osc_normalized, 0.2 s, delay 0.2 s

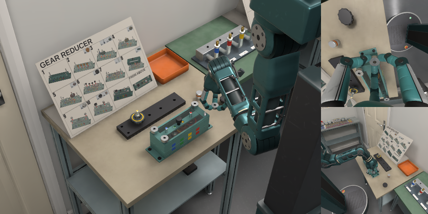R 379 -88 109, 0 0 -100, -79 61 0, 19, tips 0 -18 152, 16 9 152, -15 9 151. Base. Camera -499 666 1243, 61 -36 -71, -53 -85 -1

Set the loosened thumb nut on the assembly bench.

[-0.001, -0.072, -0.191, -0.004, 0.003, -0.179, 0.94, 0.000, 0.022, -0.018, -0.025, -0.016, -0.025, 0.025, -0.016, -0.028, 0.000, 0.000, 0.000]
